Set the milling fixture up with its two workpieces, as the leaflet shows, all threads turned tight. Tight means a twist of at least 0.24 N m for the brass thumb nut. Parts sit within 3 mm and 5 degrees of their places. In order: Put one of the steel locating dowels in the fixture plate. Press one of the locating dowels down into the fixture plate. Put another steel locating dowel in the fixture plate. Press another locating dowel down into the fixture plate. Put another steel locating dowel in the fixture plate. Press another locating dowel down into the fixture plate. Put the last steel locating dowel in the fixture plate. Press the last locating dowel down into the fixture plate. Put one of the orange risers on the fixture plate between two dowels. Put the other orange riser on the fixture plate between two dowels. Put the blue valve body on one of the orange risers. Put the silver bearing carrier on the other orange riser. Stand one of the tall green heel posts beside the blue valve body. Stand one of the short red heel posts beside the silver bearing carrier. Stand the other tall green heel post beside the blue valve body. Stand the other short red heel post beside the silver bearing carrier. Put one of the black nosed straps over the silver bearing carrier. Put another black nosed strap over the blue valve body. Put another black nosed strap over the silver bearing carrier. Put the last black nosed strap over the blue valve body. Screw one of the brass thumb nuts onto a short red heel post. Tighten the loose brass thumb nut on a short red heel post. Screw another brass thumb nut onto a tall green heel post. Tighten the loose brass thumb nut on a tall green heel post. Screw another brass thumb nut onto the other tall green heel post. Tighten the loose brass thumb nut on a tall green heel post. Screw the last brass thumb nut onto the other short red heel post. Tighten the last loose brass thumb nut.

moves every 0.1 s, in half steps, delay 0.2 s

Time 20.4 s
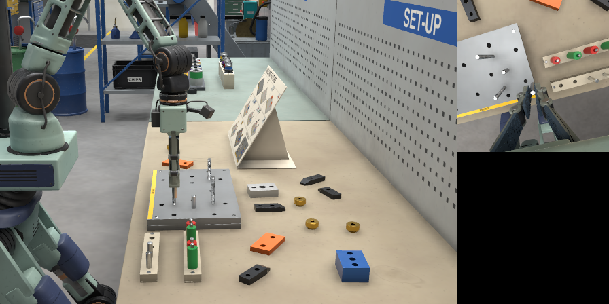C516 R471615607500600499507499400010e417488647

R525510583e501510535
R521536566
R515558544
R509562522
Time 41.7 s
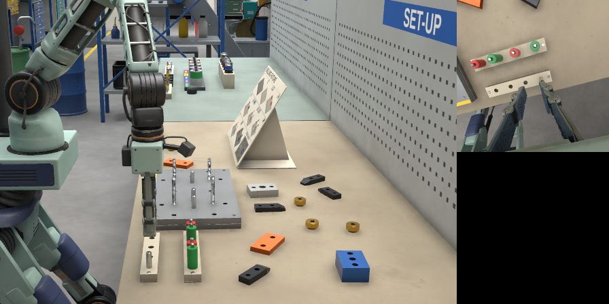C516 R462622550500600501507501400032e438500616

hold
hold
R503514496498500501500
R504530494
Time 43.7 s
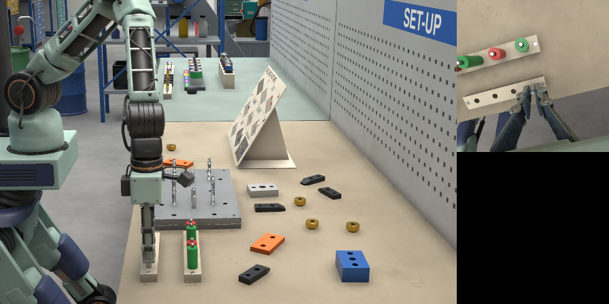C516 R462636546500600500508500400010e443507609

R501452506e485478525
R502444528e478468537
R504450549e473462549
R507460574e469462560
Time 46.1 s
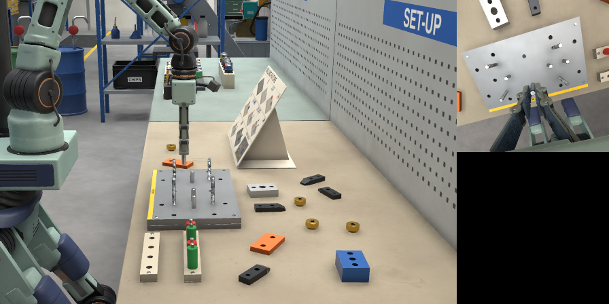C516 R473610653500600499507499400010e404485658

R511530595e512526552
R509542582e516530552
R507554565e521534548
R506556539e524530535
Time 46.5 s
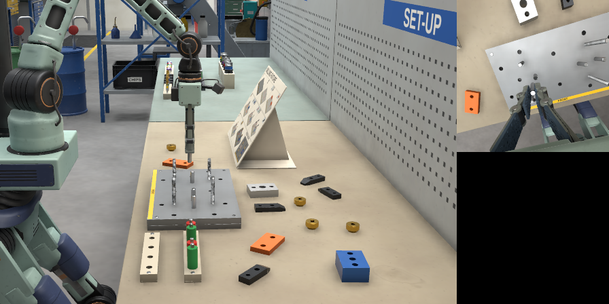C516 R476616675500600499507499400010e406491670

R502548519e522522523
R503528505
hold
hold
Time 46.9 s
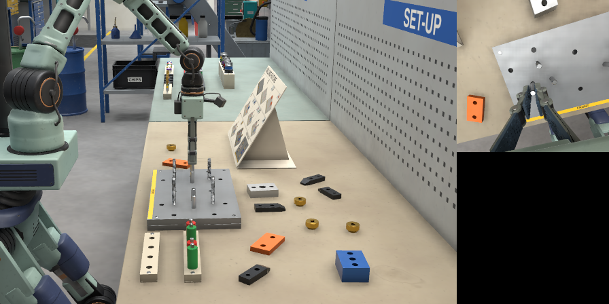C516 R476627683500600499507500400010e411498679

R499498498
hold
R497502499
R497504499
R497506499
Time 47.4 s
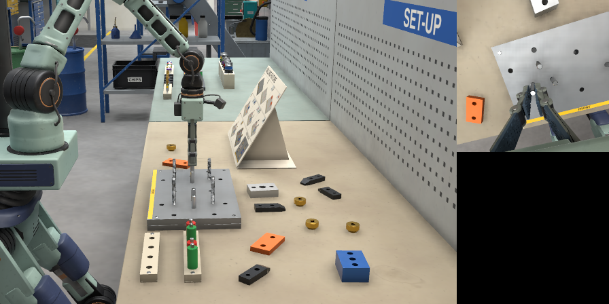C516 R477628683500600500507500400010e412498679

R497508499
R500510500
R500510500
R500510500
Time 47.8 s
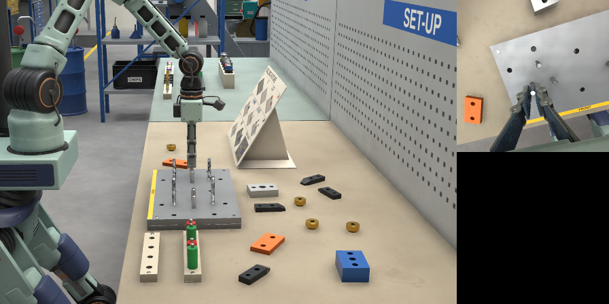C516 R476629682500600500507500400010e412499679

R500512500
R500514500
R499516498
R499518498
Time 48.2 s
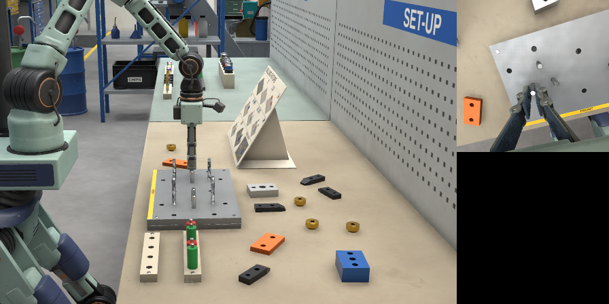C516 R476630683500600500507500400010e413499680

R500500500
hold
hold
hold
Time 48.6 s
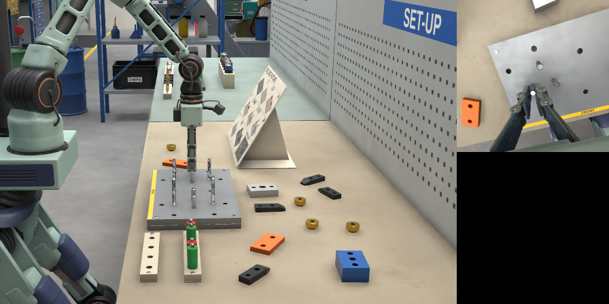C516 R476632683500600500507500400010e413500680

hold
hold
R500500500
hold
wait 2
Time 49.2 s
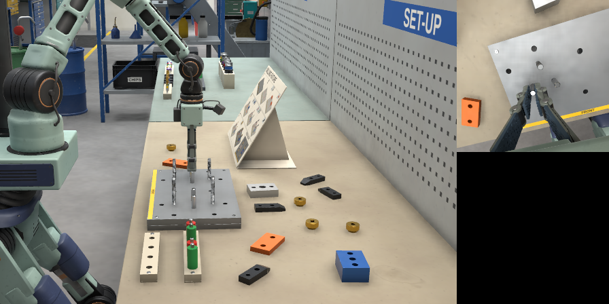C516 R476632683500600500507500400010e414500680

R500500500500500500511
hold
hold
hold
hold
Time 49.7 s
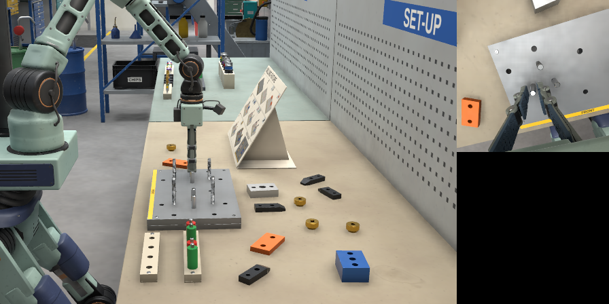C516 R476632683500600500507500400022e414500680

R500490500
R499476498
R499470498
R499474498
R501484502
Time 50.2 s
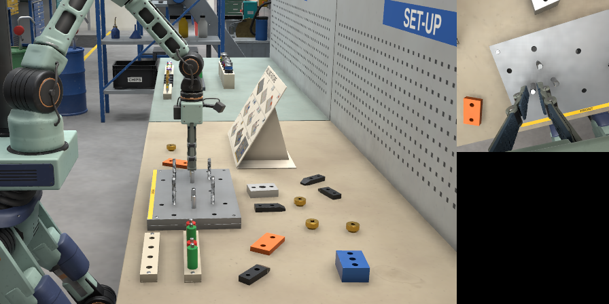C516 R476629683500600500507500400022e412499679

R500492500
hold
hold
R500500500500500500478
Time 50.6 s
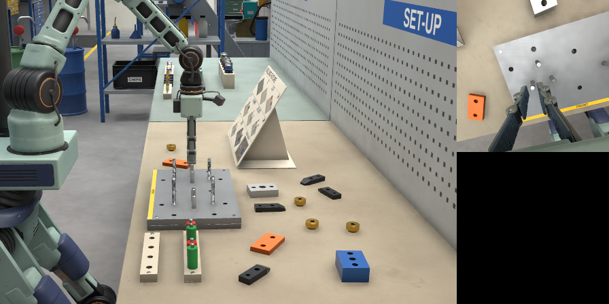C516 R476625682500600500507500400022e410497678

hold
hold
hold
hold
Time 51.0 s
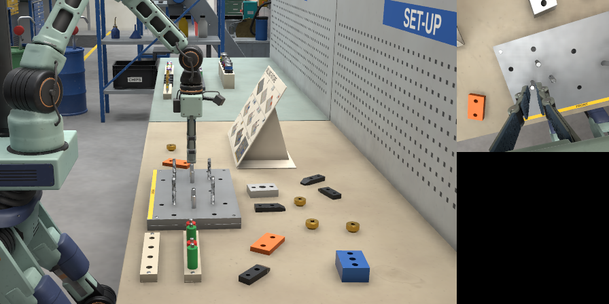C516 R476625682500600500507500400011e410497677

hold
R500502500
R500510500
R500518500
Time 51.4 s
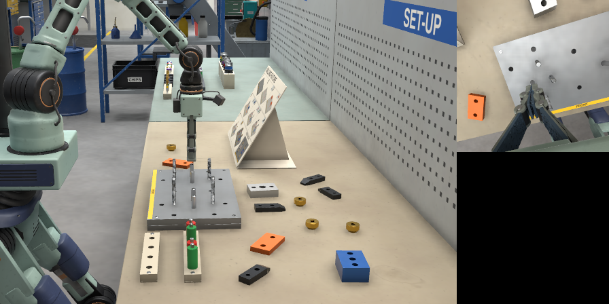C516 R476625682500600500507500400000e410497677

R500522500
R497522499
R497526499
R497528499
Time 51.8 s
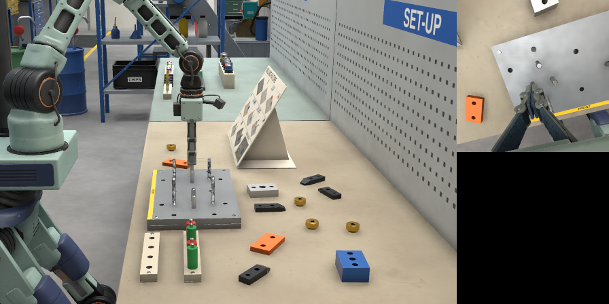C516 R476628682500600500507500400000e412498678

R497526499
hold
hold
R499512498500500500500
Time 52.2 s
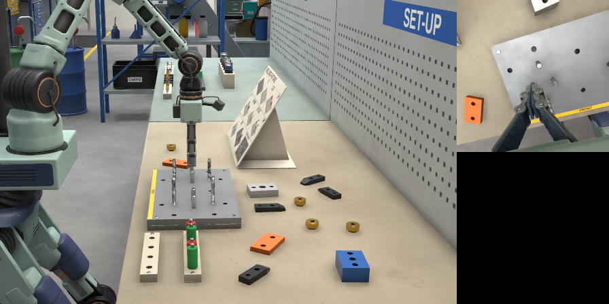C516 R476629682501600501507501400000e413498678

R499494498
R499470498500500500500
R501446497500500500540
R505440491500500500540e475478481
R509448482500500500540e482482482
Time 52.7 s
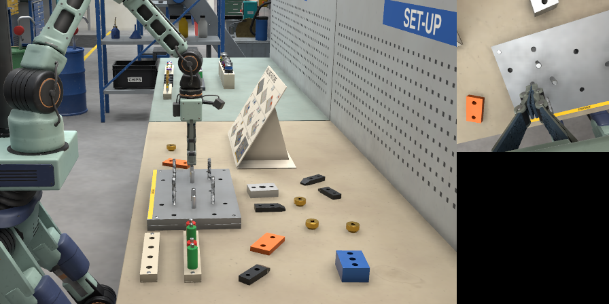C516 R476626682501600501507501400000e411497677

R521460461500502500540e500488478
R535472434500506500540e517494476
R543484415501512502540e532500478
R545490409501516502540
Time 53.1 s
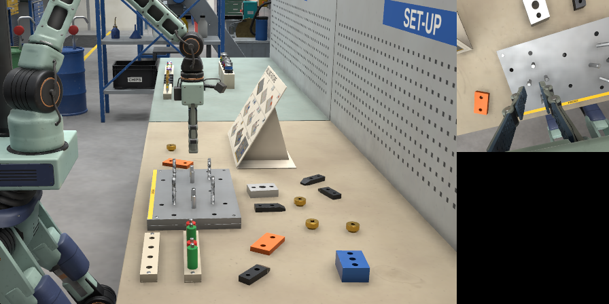C516 R478615678501600501506501400039e407492672

R548492408500516500540
R548494408498516501528
R548496408497516499500
R547500408499516498500
